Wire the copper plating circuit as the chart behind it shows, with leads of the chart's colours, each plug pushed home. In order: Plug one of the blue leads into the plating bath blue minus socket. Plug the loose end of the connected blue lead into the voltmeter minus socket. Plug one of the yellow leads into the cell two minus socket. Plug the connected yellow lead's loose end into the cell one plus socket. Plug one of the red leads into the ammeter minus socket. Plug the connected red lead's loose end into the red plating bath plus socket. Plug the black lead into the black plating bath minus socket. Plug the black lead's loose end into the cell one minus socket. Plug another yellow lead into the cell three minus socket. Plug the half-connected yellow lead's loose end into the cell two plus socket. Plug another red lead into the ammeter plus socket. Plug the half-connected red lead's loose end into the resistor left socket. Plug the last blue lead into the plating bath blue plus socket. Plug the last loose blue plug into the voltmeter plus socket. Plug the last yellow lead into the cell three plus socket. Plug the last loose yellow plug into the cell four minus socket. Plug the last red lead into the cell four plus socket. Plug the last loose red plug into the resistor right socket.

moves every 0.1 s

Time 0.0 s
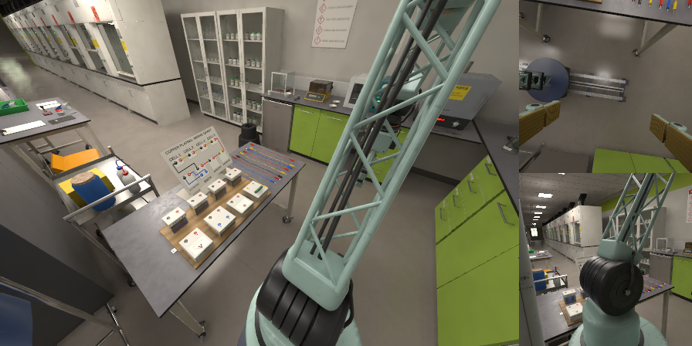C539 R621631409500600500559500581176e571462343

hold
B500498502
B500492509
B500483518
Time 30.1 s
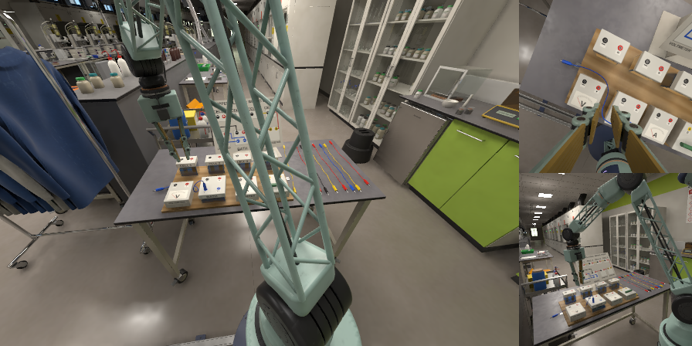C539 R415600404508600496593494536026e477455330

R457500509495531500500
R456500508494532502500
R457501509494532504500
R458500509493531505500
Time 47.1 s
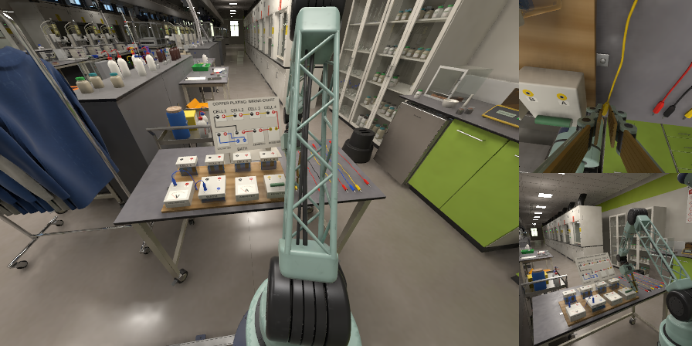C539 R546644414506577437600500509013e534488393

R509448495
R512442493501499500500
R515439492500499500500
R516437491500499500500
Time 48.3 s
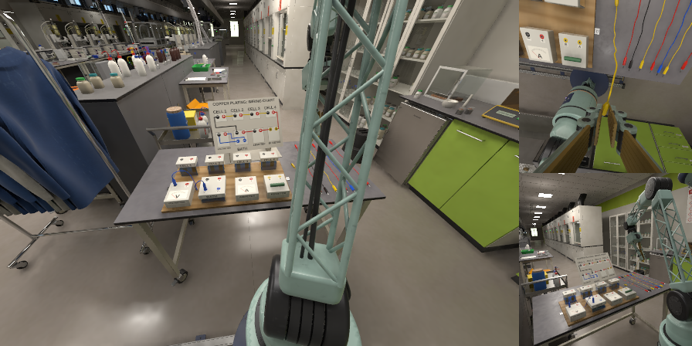C539 R561573413507587451599500514013e535456347

R491482552515500502500
R488487559517500502500
R488488561518500502500
R488488562520500502500
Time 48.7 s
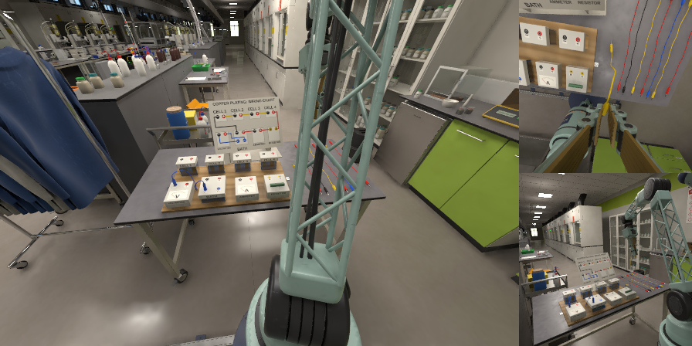C539 R556566436505595470599500514013e534457349

R488488561520500503500
R489489555519500503500
R491491547516500502500
R493493534513500502500
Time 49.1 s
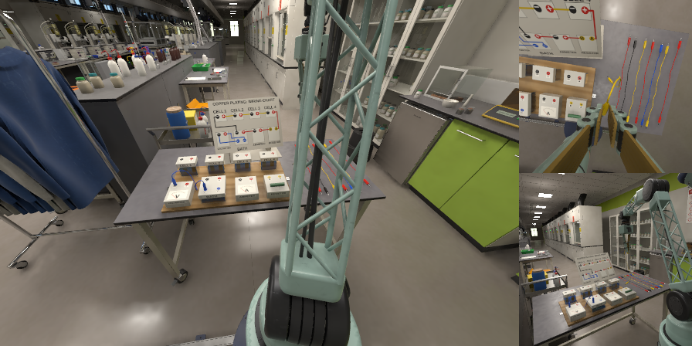C539 R551561459502600492599500514013e533457351

R496497523509500501500
R498499511505500501500
hold
hold
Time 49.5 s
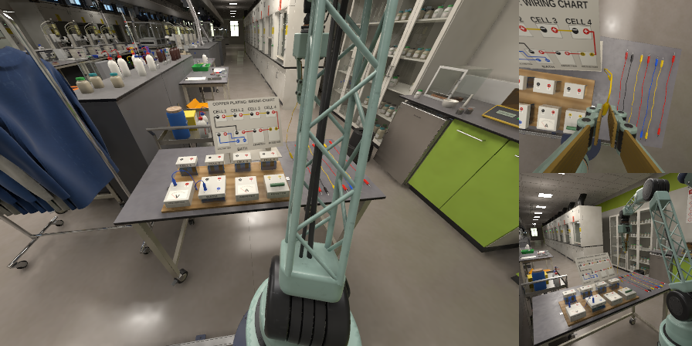C539 R550560465500600499599500515013e533457350

R500500501501500500500
hold
hold
hold
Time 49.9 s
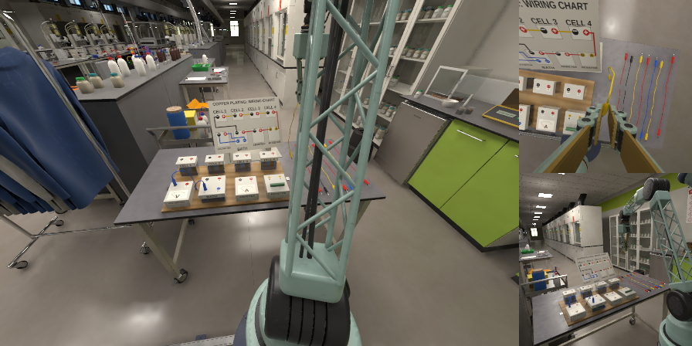C539 R550560465500600500599500515013e533457349

hold
hold
R501490500
R500476499
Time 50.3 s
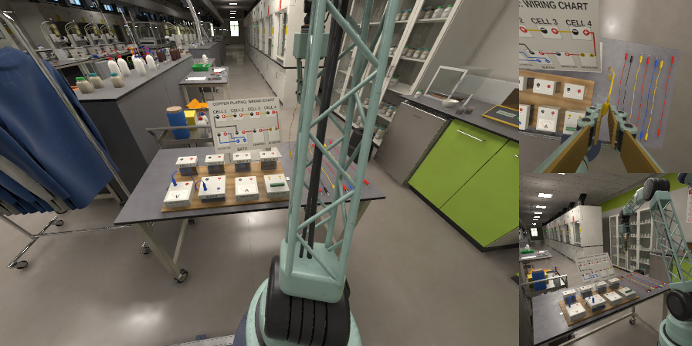C539 R550559465500600500599500515013e533457349

R498457497499500500500
R496445495498499500500
R492433491497498500500
R489428487496497500500
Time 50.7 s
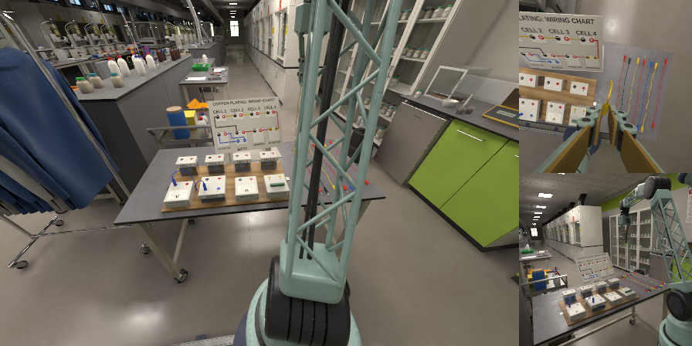C539 R549540463500600499599500515013e532455346

R485431483495496499500
R481439480494495499500
R477453475493494499500
R473468472492493499500
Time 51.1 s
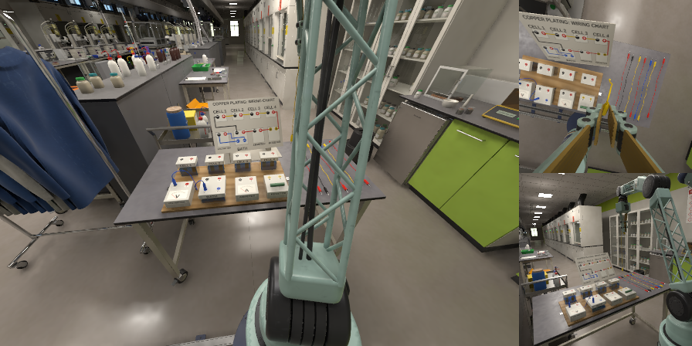C539 R541510454503600494597499523013e528454345

R467485471492492499500
R462496471492490499500
R457500470493489499500
R452501471495488499500
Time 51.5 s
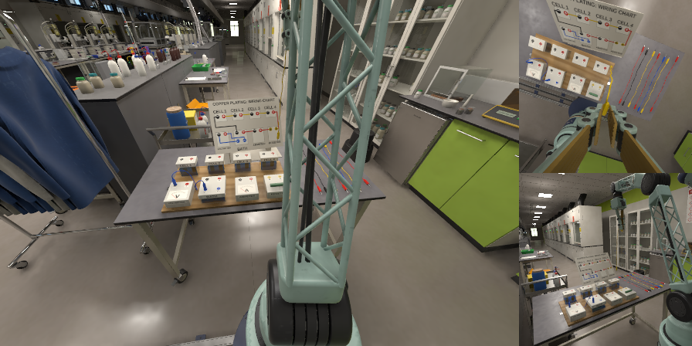C539 R526506442507599486593499536013e521452339

R446500471496487500500
R443499472497486500500
R440500476498486501500
R438500479499486503500
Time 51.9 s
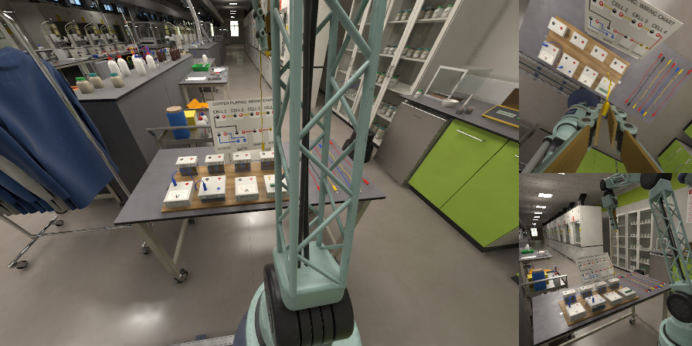C539 R506506431512598484585498552013e512449330

R436501484500485504500
R434500487502485505500
R432500491503485506500
R431500493504484507500
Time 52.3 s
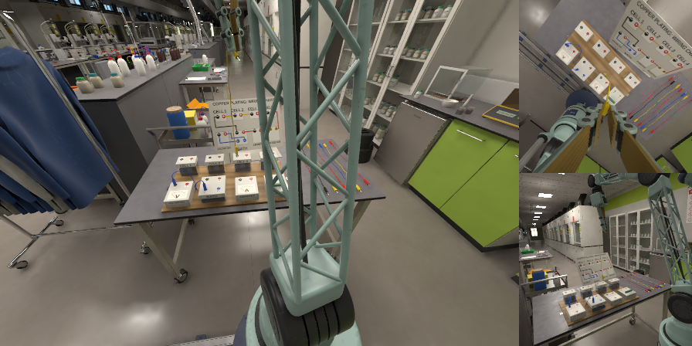C539 R475506424513599490570498571013e505448325

R430501496504484508500
R430501496504484508500
R430501497503484509500
R429500496503484510500
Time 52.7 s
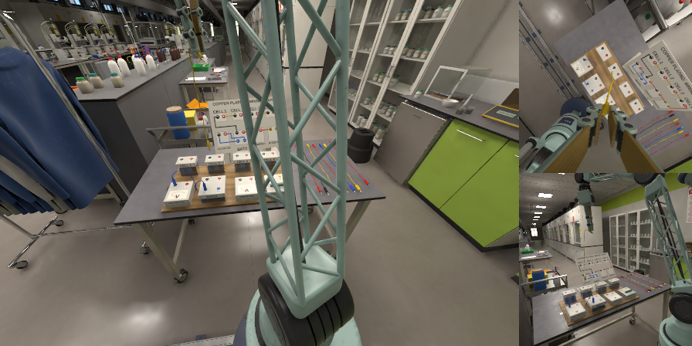C539 R446506422507600497551499586013e496449324

R430500497503484509500
R430501496503484509500
R429501497502484510500
R430501497502484510500
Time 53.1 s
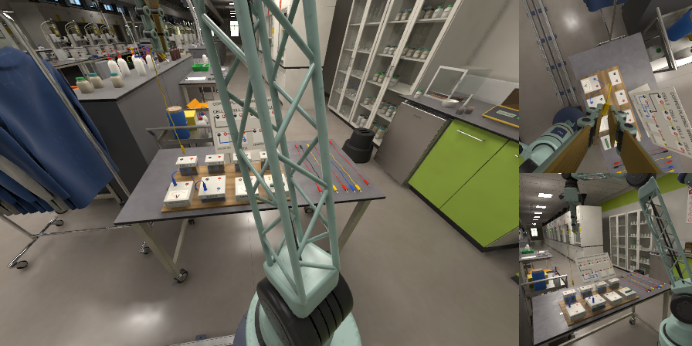C539 R416506420497600501530499595013e486452327

R432501498502484510500
R435502497501485509500
R441509497501486509500
R446520498500487508500
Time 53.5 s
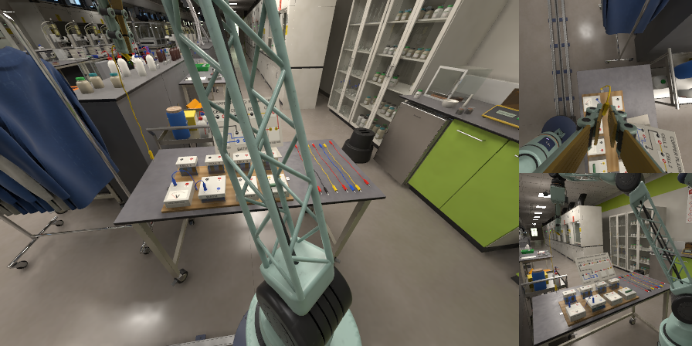C539 R389507418487599501508500600013e475456332

R452534498500489507500
R457546499500491507500
R463555498500492507500
R469558499500493506500
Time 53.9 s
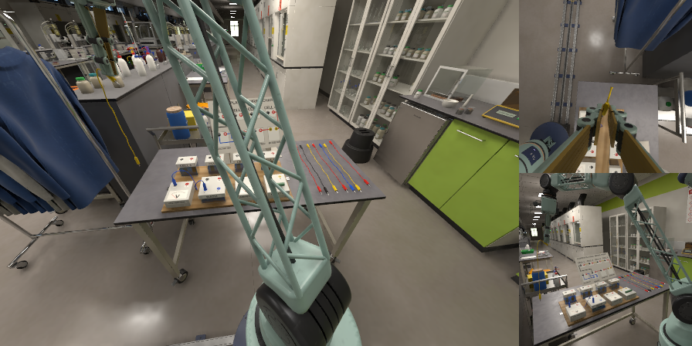C539 R371525417481598498494501600013e468460335

R475557500501494505500
R480551500501495504500
R487538499
R491526499500499502500
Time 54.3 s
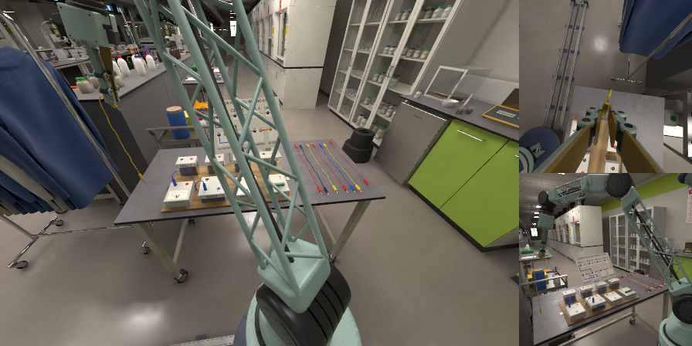C539 R363545417477597496487501599013e465462336

R496513499500499501500
hold
R500501500
hold
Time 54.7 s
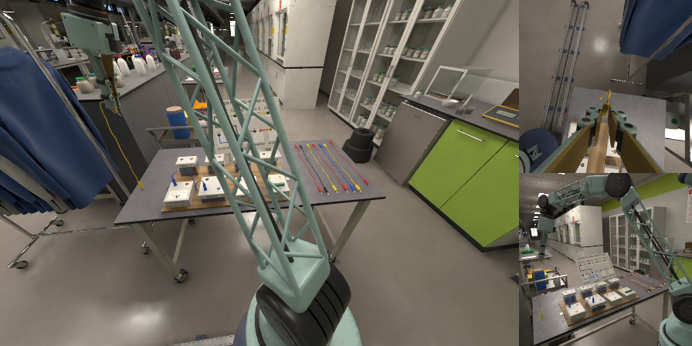C539 R361550417476597496486500599013e465462336

hold
hold
hold
hold
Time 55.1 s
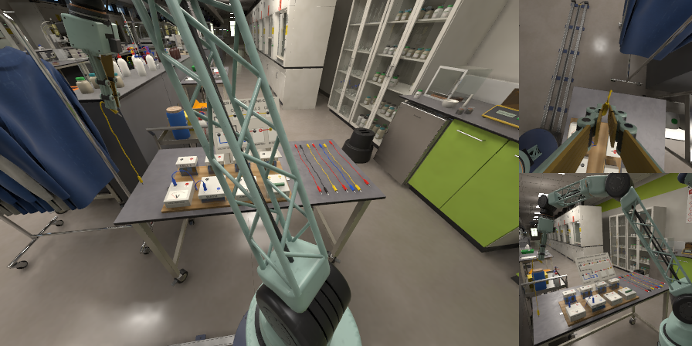C539 R361550417476597496486500599013e464462336

hold
hold
R505502502
R511504504
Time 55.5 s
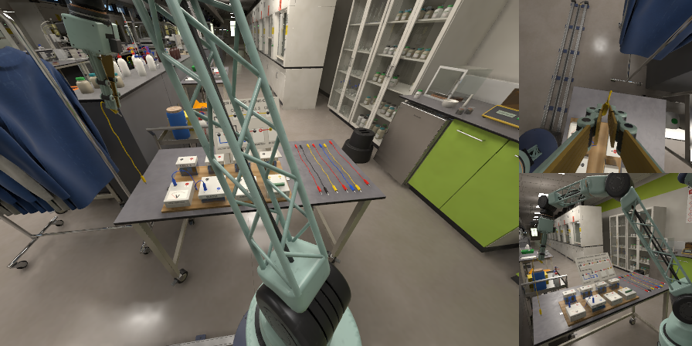C539 R362550417476597496486500599013e465462336

R521508508
R530512512500500501500
R541516516500500503500
R548518518500500505500
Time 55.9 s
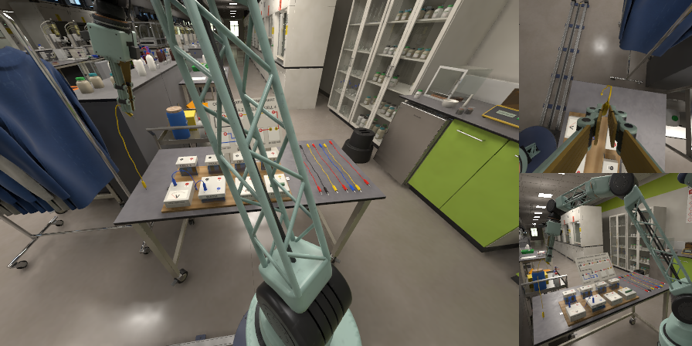C539 R374555422473596496486500599013e472459336

R554521520499500508500
R555523521499500510500
R555527522498500512500
R553531520498500512500
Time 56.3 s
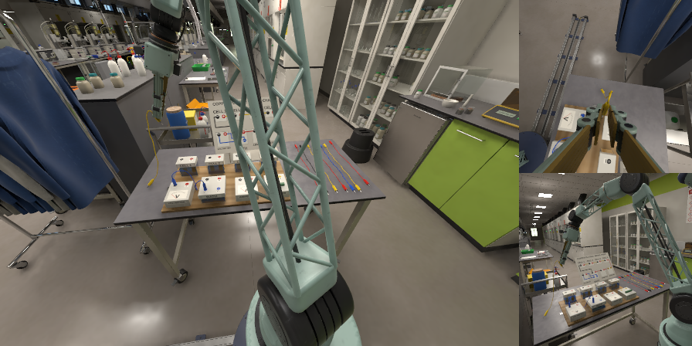C539 R396565431458591494485500599013e488455338

R551537520498500512500
R548541519499500512500
R545545520499500512500
R542547520498500512500
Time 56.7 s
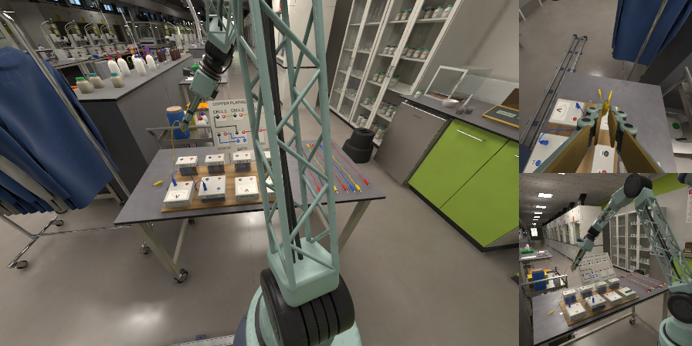C539 R415580438443582492485500599013e499458349

R539549520498500512500
R536549519498500512500
R531547517499500510500
R524545513499500507500
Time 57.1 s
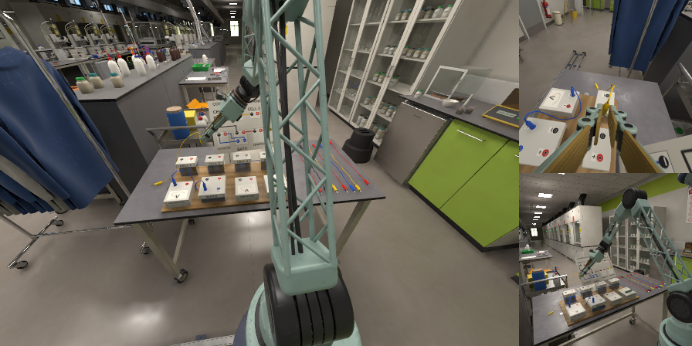C539 R431601447428569489485500599013e508469369

R514537507500501503500
R507530504500501501500
R502519501
R500512501
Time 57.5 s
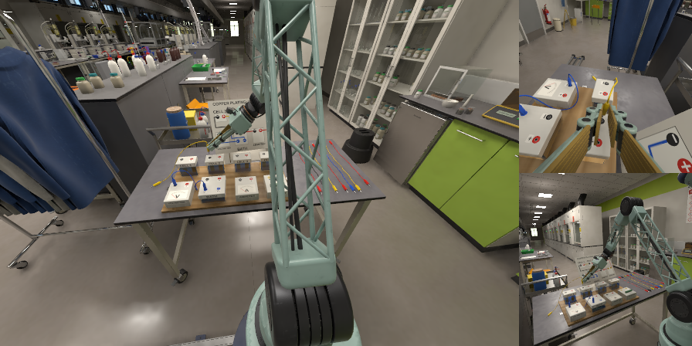C539 R437616450424564489486500599013e510476379

R500505499
hold
hold
hold
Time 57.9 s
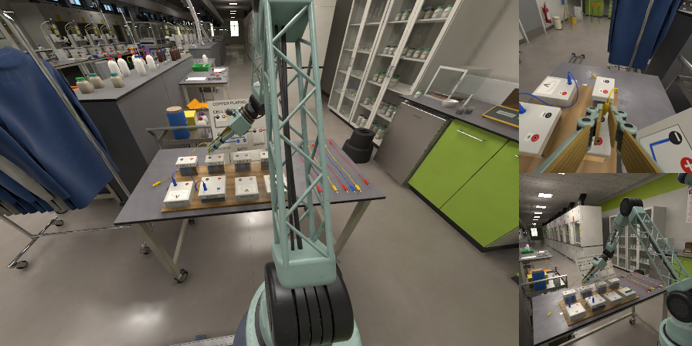C539 R437618450424564489486500599013e510476380

hold
R500502499503500501500
R500504497505500501500
R500506496506500502500
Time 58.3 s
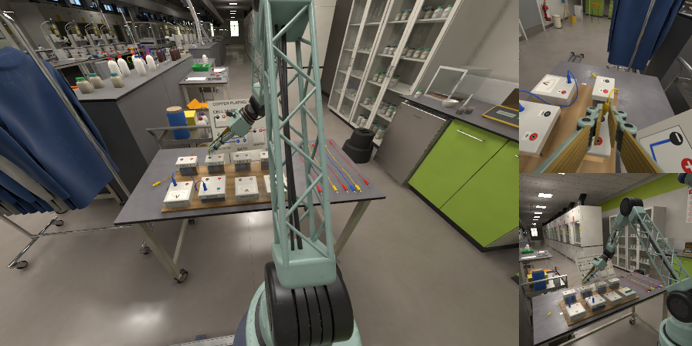C539 R437619450424564491486496599013e510476379

R500507497506500502500
R500508499504500501500
R500508499
R500509500
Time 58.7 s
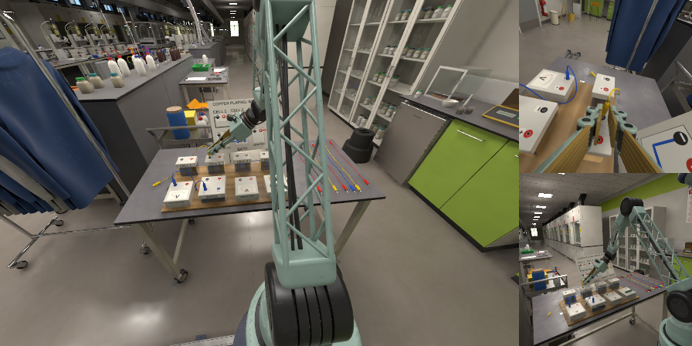C539 R437622449422563495486490598013e510476380

R500510500
R500511500
R500510500
R500510500
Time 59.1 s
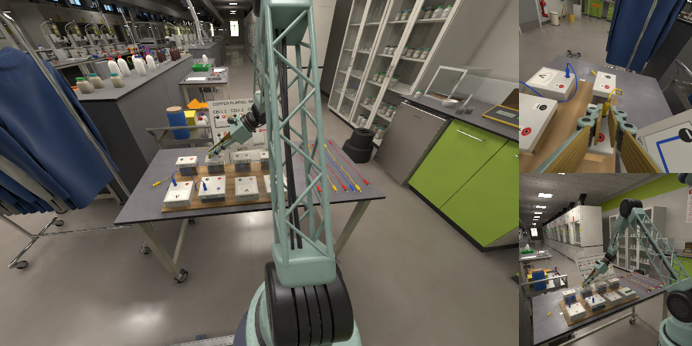C539 R437625449422562495486490598013e510478383

R500510500
hold
hold
R499504500
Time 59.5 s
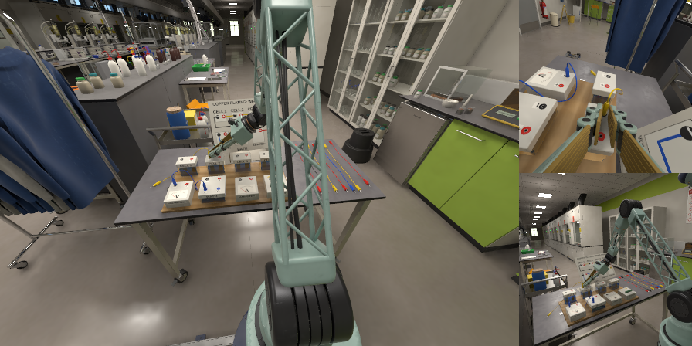C539 R437625449421561495486490599013e511479383

R499502500500500497513
R499501500
hold
hold
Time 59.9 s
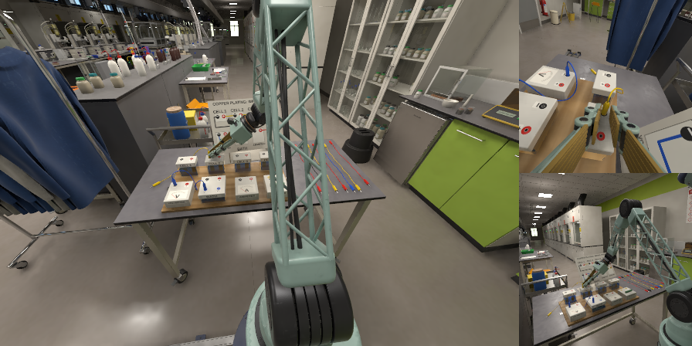C539 R437626449422563495486490599025e510478382

hold
hold
hold
R503498500
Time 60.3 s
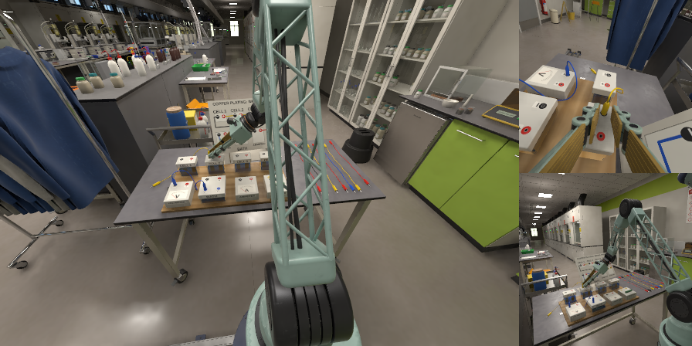C539 R437626449423563495486490599026e510478382

R507494500
R512487501501502499500
R515481501501505497500
R517472501501510494500
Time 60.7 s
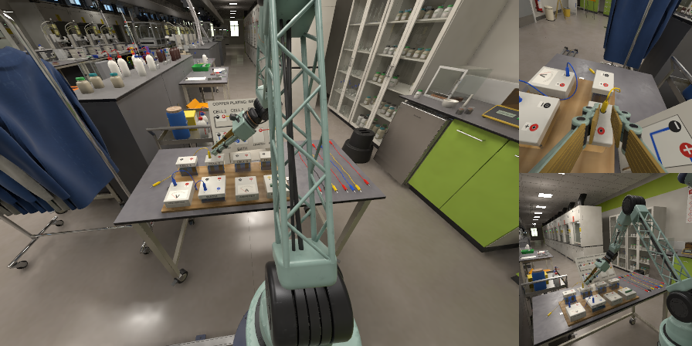C539 R442619449424565500491490599026e513474377

R515466501500515490500
R508465499500519487500
R501469499499521486500
R495475498498520486500
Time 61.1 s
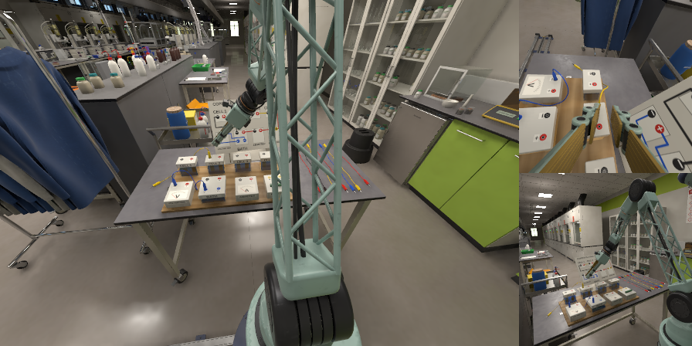C539 R445606449439577518517490598026e511459354

R490484497498516488500
R486492496498514491500
R485495496498513492500
R485494496498512492500
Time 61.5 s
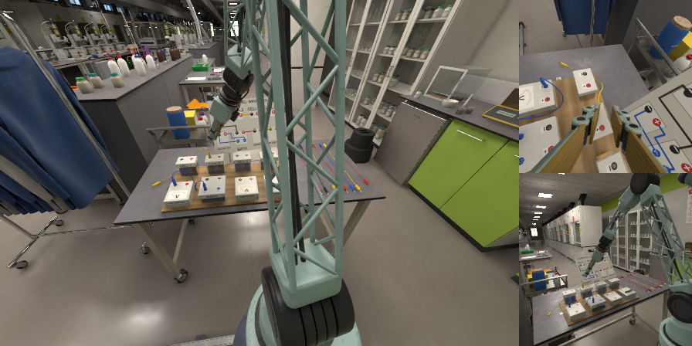C539 R439602447454585526535490593026e504453340

R484495496498511493500
R483499495497511494500
R482500495496511494500
R482500496497511494500
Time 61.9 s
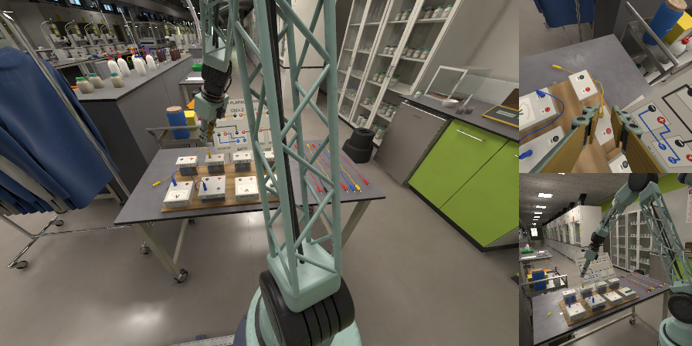C539 R433601446465589529547490588026e498452336

R483500495497511495500
R481499494496511495500
R480500494495512494500
R479501495495513494500
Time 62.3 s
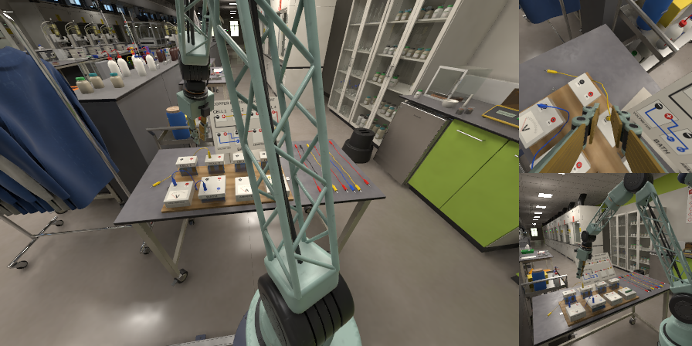C539 R424601443480594528562490578026e490453335

R479500494495513495500
R476500493493514495500
R468500491491519493500
R460501490488523492500
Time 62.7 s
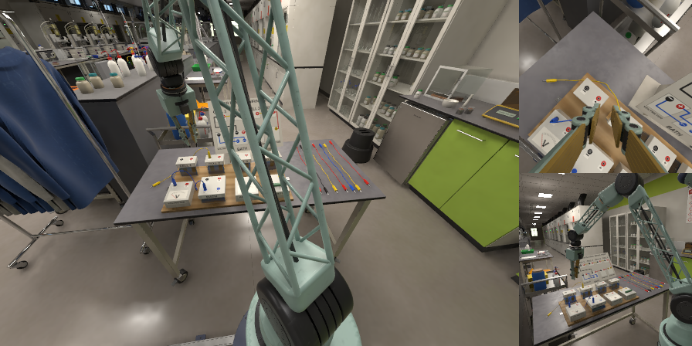C539 R412600439495598520579491561026e479458339

R455500487486526492500
R454501487484527494500
R451501486483528496500
R452501486482529498500
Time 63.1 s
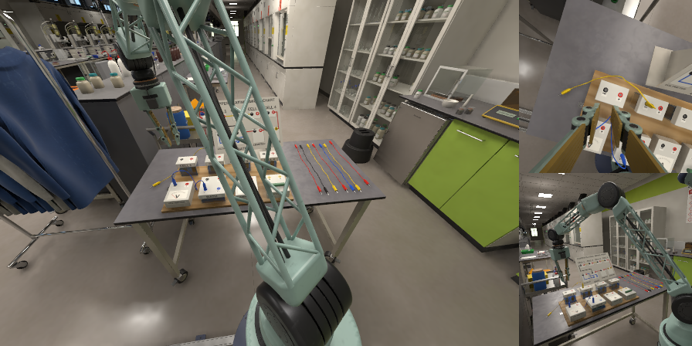C539 R392600434508600498596493527026e460471351

R453504486482529500500
R456509487482529502500
R461518488481529504500
R466527490481529507500
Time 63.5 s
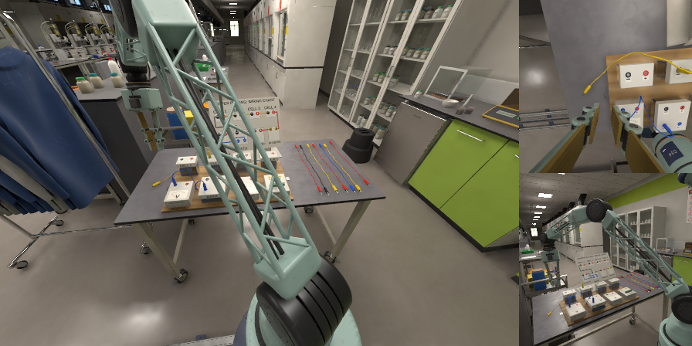C539 R375605428501596471599495485026e448487365

R472536493482529509500
R477540494483530511500
R480544495485529512500
R483544496487527512500
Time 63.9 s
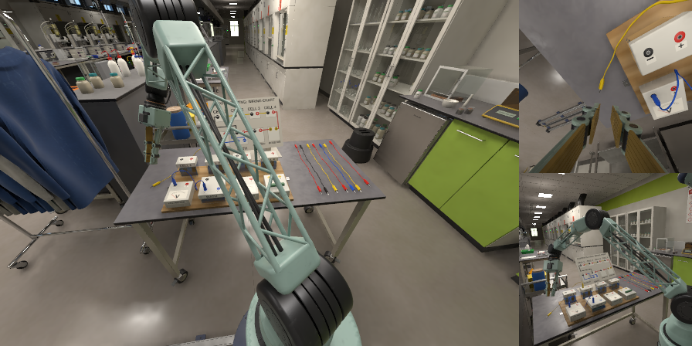C539 R365622425476586455585497448026e448496377

R486542498491522511500
R491541499494516508500
R495535499498509505500
R498529501500504503500
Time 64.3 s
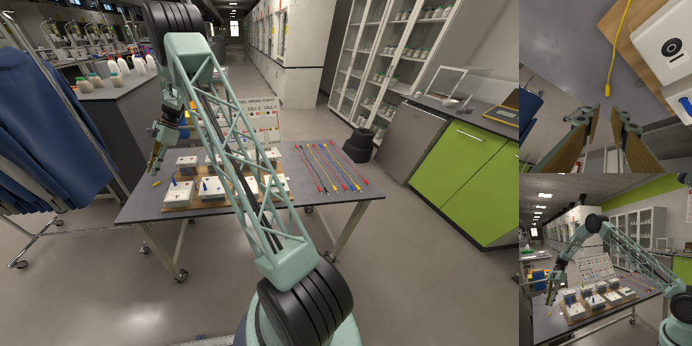C539 R361638424460580455574499433026e450501383

R500520501
R500514502
R500505500
hold
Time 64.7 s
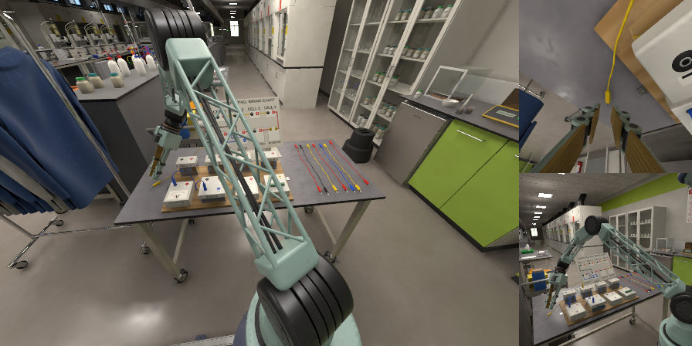C539 R361643424459579455574500432026e449504385

hold
R500503500500499500500
R500507500501497499500
R500513499501494499500
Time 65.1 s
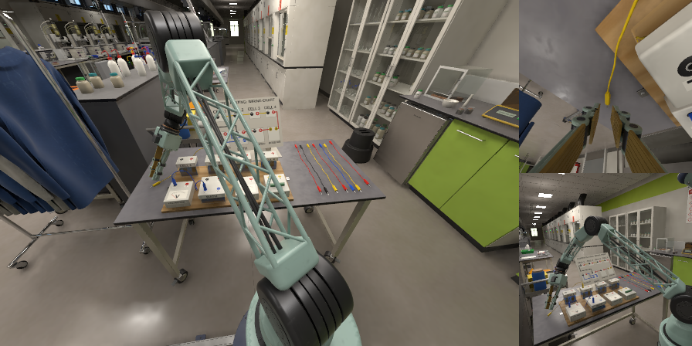C539 R361645424461580455576500435026e448505386

R500517499501492499500
R500518500501493499500
R499514499501496499500
R500509499
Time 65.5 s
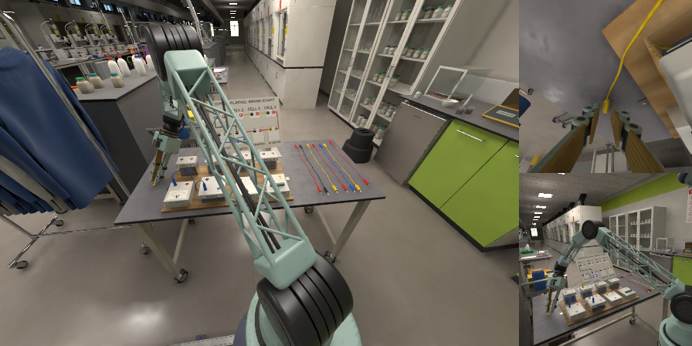C539 R361652424466581452581500441026e444511388

R500507500
hold
hold
R500500500500500500474
hold
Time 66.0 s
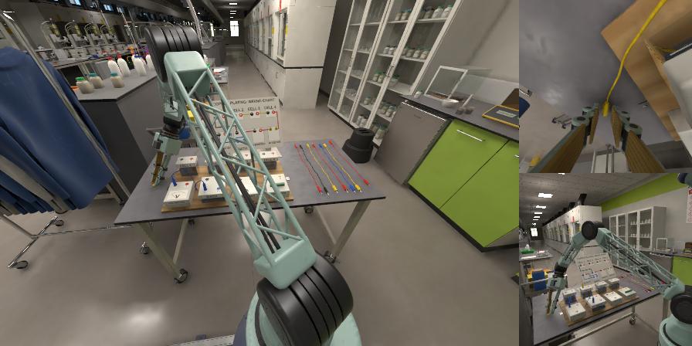C539 R361653424466581453581500441026e444512388

hold
hold
hold
hold
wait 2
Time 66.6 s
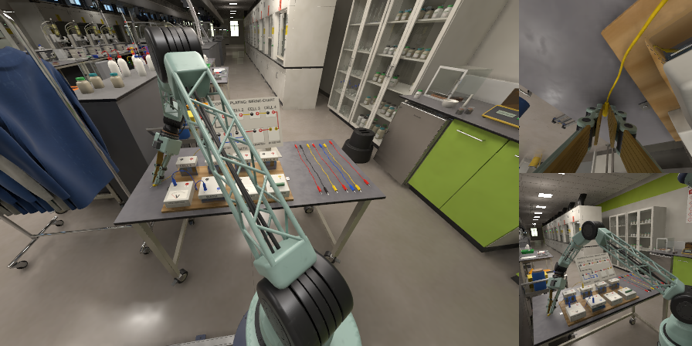C539 R361653424466581453581500441012e444512388

R501495500
R502490500
R504481500
R507475500501501499500
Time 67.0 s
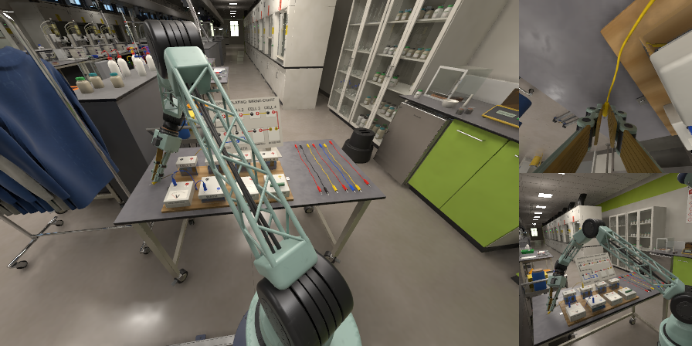C539 R363648424465581453581500441012e446509387

R514468498505503496500
R519465495509505492500
R524466492513507488500
R526471491515509485500
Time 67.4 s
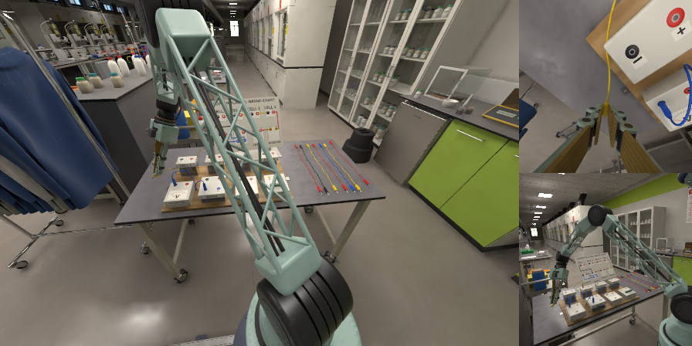C539 R371634422470590468575501433012e452492375

R528473489516511482500
R530473488517511480500
R530473487517511478500
R530473488516512477500
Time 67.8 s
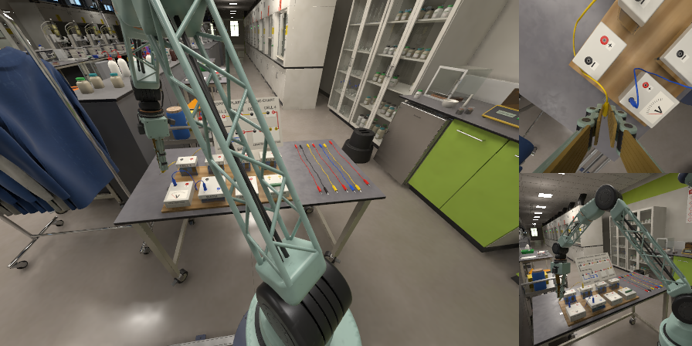C539 R384622417491599494562501421012e457473353

R530473490515513476500
R529474496515513474500
R526477506515514472500
R519482519513515470500
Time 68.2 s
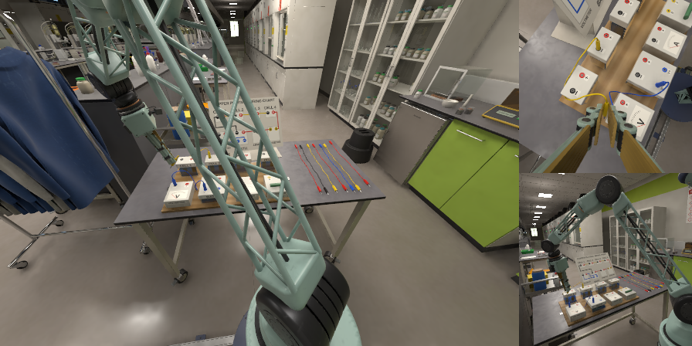C539 R396612417525596513545500411012e453469340

R512488531512514471500
R508494537510513472500
R505497536509511475500
R504499534508510477500
